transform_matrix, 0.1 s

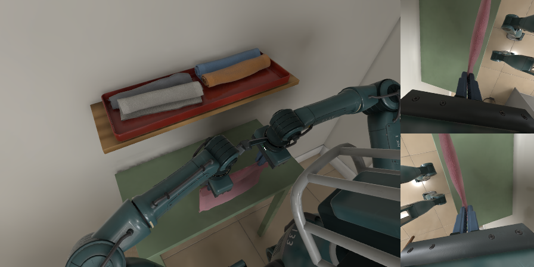R 356 -36 227, 21 0 -98, 98 1 21, 4. L 352 145 226, 20 0 -98, -98 0 -20, 4. Base. Camera 53 316 836, 60 -29 -75, -44 -90 -1
right matrix: -0.005 0.977 0.211 0.356 1.000 0.006 -0.004 -0.036 -0.005 0.211 -0.977 0.227; gripper: 0.004
left matrix: -0.004 -0.979 0.203 0.352 -1.000 0.004 0.002 0.145 -0.002 -0.203 -0.979 0.226; gripper: 0.004
base: 0.000 0.000 0.000

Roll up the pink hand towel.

right matrix: -0.006 0.977 0.214 0.357 1.000 0.006 -0.004 -0.036 -0.005 0.214 -0.977 0.226
left matrix: -0.003 -0.979 0.206 0.353 -1.000 0.004 0.002 0.145 -0.002 -0.206 -0.979 0.225
